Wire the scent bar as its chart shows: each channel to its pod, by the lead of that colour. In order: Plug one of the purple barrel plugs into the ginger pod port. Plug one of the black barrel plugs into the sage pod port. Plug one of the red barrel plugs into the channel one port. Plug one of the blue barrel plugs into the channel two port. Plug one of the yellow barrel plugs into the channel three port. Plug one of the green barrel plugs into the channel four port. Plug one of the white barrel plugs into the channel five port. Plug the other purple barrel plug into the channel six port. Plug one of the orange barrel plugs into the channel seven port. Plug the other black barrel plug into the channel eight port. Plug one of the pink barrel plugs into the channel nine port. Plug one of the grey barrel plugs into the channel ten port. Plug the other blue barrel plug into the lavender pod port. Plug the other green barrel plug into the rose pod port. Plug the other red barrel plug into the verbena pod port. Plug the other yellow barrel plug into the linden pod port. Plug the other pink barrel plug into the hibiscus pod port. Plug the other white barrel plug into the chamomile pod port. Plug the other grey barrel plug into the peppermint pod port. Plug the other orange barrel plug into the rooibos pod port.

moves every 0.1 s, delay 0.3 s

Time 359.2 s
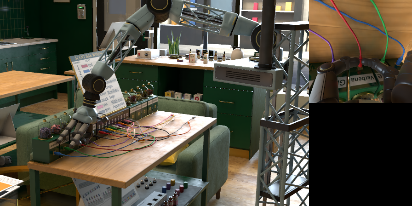C512 R422661754479597487463480409004t500486657i530626656m500512661r470630651e506510805

R494499503r500495505
R493499504r500494506
Rr500493506
Rr500493507
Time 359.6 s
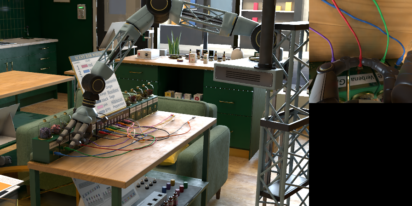C512 R421661754479597486466479408004t500485658i530626656m500512661r470630651e506511806

R497499502r500493507
R499499501
R500499501
hold
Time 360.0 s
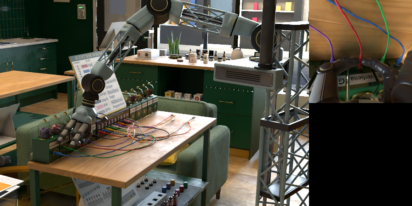C512 R420661754479597485468479408004t500485658i530626656m500512660r470628654e506512807

hold
Rt500506496m500491495r500502498
Rt500502499m500497499r500501499
Rt500499500m500501500
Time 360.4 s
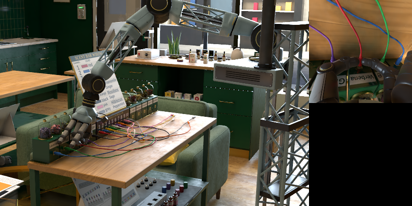C512 R421661754479597485468479408004t500485658i530626656m500512660r470624658e506511807

hold
Rt500499500m500501500
Rt500498500m500502500
Rt500496500m500503500r500499500
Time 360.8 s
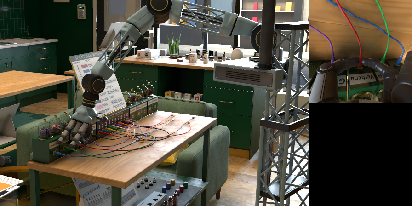C512 R421660754479597485467479408005t500484658i530626656m500513661r470625657e506511807

Rt500494500m500506500
Ri500499501r500502498
Rr500505496
Rr500506495
Rm500501499r500502498
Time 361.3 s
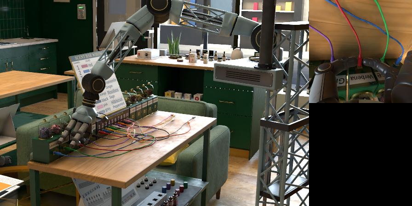C512 R421660754479597485467479408016t500479658i530626656m500518661r470623658e506511807

hold
Rr500502498
R498500501501503500500r500502498
R499501500503504505500e501488478
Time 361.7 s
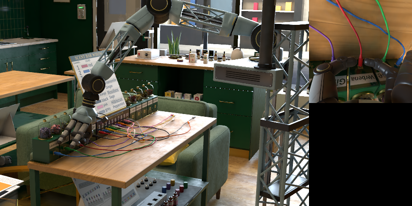C512 R421661754479597486467479408018t500478658i530625657m500520660r470626656e506511807

R500500498505505511500r500501498e503476455
R502501498506504511500
R502500498505503509500r500501499
R502501500504503507500r500502498
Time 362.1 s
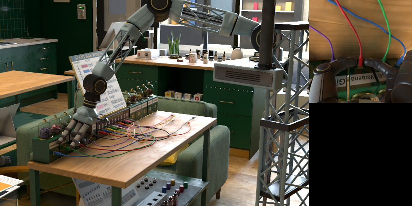C512 R421661754471595490466480408019t500478658i530625657m500520660r470626655e506507798

R501501499504503507500
R501500498504502507500r500502498
R502502498504501506500
R501501500504502506500r500502498
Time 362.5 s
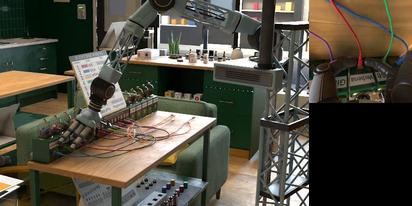C512 R421662754461592496465481408019t500478658i530625657m500520660r470624658e509501776

R500501500504502506500
R500500498504501506500
R500500499505501507500
R500500500505502508500
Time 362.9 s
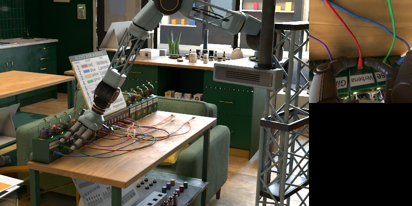C512 R421662754454589500465482408019t500478658i530625657m500520660r470623658e513501757

R500500498506502509500e528532433
R500501499506502510500
R500502500507502511500e534543437
R500502499508503513500
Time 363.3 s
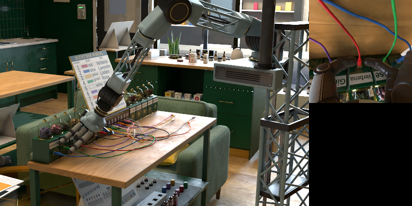C512 R421662754445583506465484408019t500478658i530625657m500520660r470623658e523510727

R500503499509503514500e545560438
R501503499509503514500
R500502500509503514500
R500502499507502510500e535552469
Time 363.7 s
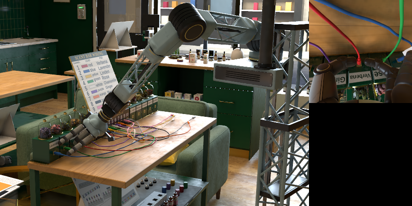C512 R420662754435575514464486408019t500478658i530625657m500520660r470623658e533522710

hold
Ri500499500
hold
hold
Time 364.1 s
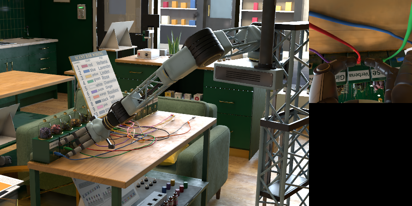C512 R419662754425562523463489408019t500478658i530625657m500520660r470623658e549545693

R501501501
hold
R501502502
hold
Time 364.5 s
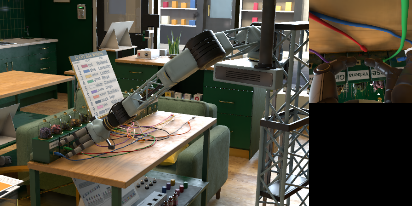C512 R419662754425562523463490408019t500478658i530625656m500520660r470623658e549546692

R501501502i500499501
hold
Ri500499502
hold
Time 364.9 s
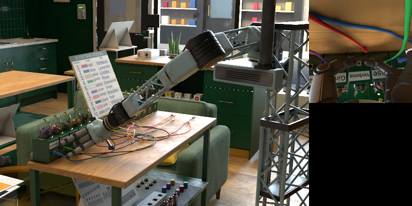C512 R420663754425562523463490408019t500478658i530625656m500520660r470623658e549547693

Rt500503500i500499501m500497500r500502498
Rt500505500m500495500
Rt500505500
Rt500504500m500495500r500502498
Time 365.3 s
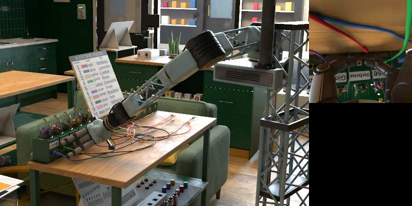C512 R420662755425562523463490408018t500478658i530625657m500519660r470623659e549547693

Rt500504500m500495500
Rt500504500m500495500
Rt500504499m500495500
Rt500504499m500495500
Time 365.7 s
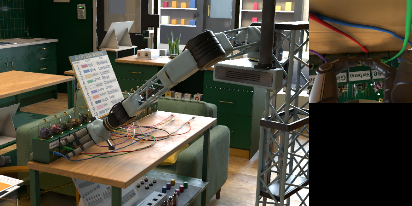C512 R420662754425562523463490408007t500484658i530622660m500513660r470622660e549547693

Rt500504499m500495500
Rt500504500m500495500
Rt500504500m500495500
Rt500505499m500495499
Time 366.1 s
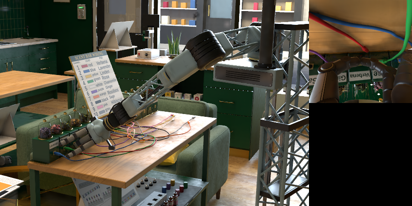C512 R420662754425562523463490408000t500488658i530622660m500508661r470622660e549547693

Rt500506499
hold
Rt500503499m500497498
Rt500505496i500502498m500490494r500502498
Rt500510492i500499501m500481488r500499501
Rt500515489i500495504m500474481r500495504
Rt500517488i500492506m500472479r500493506
R500499500i500491507r500492506
R499499499i500492506r500492506
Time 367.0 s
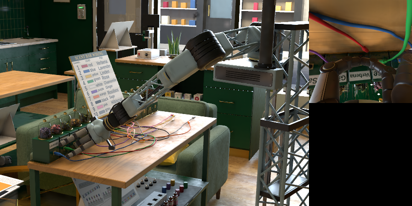C512 R420662754425562523463490408000t500490659i530621661m500507662r470620661e549547693

Rt500516489i500492505r500493505
Ri500495503
Rt500503498i500494504m500495496r500495503
Rt500501498i500493504m500497497r500496502
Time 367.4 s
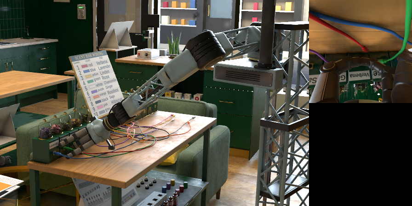C512 R419662754425562523463490408000t500491658i530609669m500507661r470611668e549547693

Rt500501498i500497501m500498497r500499501
Rt500503498i500499500m500492496r500494504
Rt500506496i500507495m500488493r500506496
R500499500i500515490r500513490
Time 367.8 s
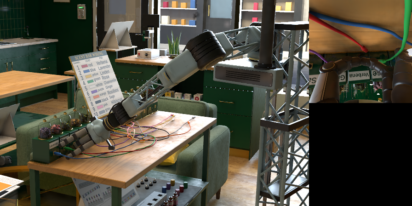C512 R419662754425562523463490407000t500490658i530602674m500508661r470608670e549547692

Ri500515490m500488494
Rt500506497i500514490r500510491
Ri500512490r500508492
Rt500507497m500488494r500506494
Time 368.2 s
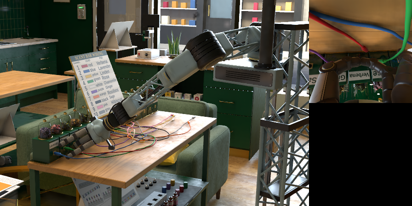C512 R419662754425562523463490408000t500490657i530615665m500507660r470619662e549547692

Rr500504497
hold
hold
hold
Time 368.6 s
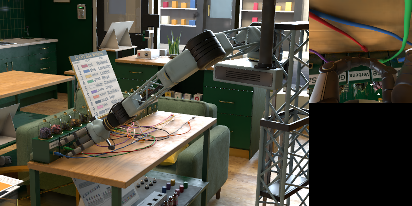C512 R419662754425562524463490408000t500490658i530625656m500507661r470626655e549546693

R497499502
R494498503
R493498504
R495499503
R496499502
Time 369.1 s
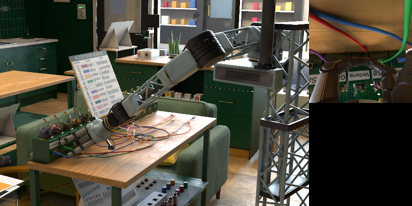C512 R419662754425562524463490408000t500490658i530626656m500507661r470627655e549546693

R496499502r500501499
R496500502r500503496
R497500502r500503496
R500500500r500500499
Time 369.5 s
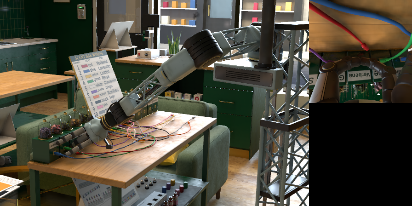C512 R417662755425562523463490408000t500490658i530626655m500507661r470627655e547546694

R504499499
R506500499r500499502
R506500498r500495505
R503500499500501500500r500497503
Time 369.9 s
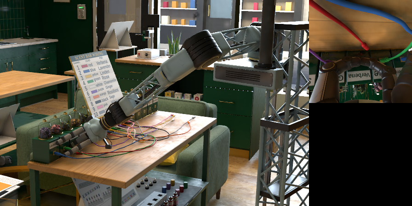C512 R416662755425562523464490407000t500490658i530626655m500507661r470627654e547546694

R499499500r500500501
R497500502
R497500502
R500500501r500501498
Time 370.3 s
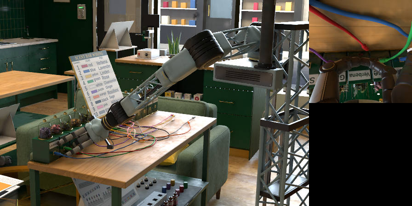C512 R418662755425562523463490408000t500490658i530626655m500507661r470624658e548546694

R502499499r500505495
R502500499r500505495
hold
Rr500500499
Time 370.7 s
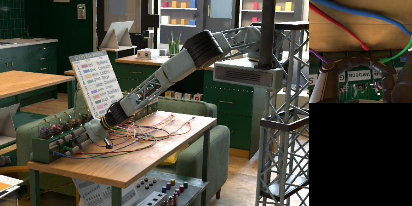C512 R417662755425562523463490408000t500490658i530626655m500507661r470626656e548546694

Rr500497503
Rr500497503
R501499500t500497500i500498501m500504499r500496504
Rt500493500m500508499
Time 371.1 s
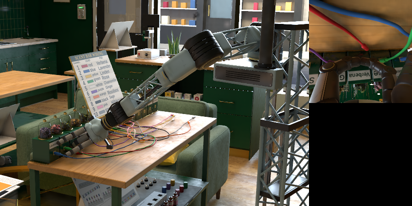C512 R417662755425562524463490408000t500490658i530626655m500507661r470628653e548546694

R501500500t500490500i500499501m500511499r500498502
R501500500t500490500m500510500
Rt500494500m500506500
hold
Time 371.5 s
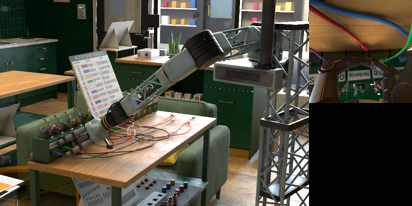C512 R418662755425562524463490408007t500484658i530624656m500514660r470625657e548546694

R502497500499500499500
R506491500497499496500m500499500
R508488500495498493500
R507488501493498490500
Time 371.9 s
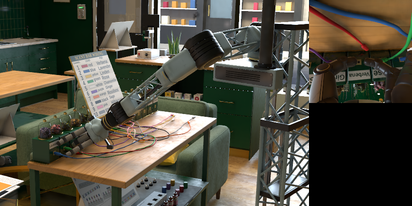C512 R418662755425562524463490408018t500479658i530625657m500520660r470625657e548545694

R506491501492498488500
R504491501492498487500
R504492500492497487500
R504492500492497488500
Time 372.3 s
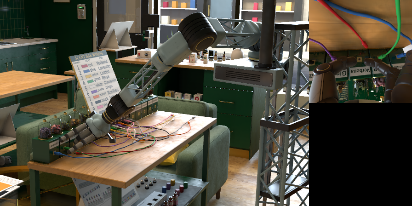C512 R421658755431570518463487408018t500478658i530624657m500519660r470625657e541531700

R504494500493498489500
R504494501494498490500
R504495501494498491500
R503495501494498491500
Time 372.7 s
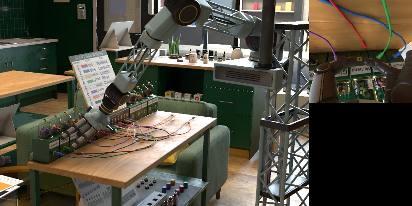C512 R423656754444582508464484408018t500478658i530624657m500519660r470625657e526504727

R504496501494498491500
R503495501495498491500
R504495501495498492500
R504496500495499492500
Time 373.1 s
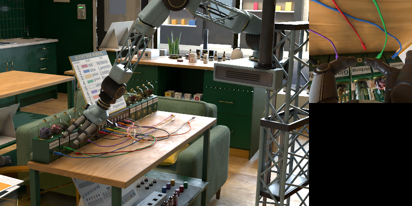C512 R425655754452588502465482408017t500478658i530624657m500519660r470625657e520496744

R504495501495499493500
R501495501496499495500
hold
hold
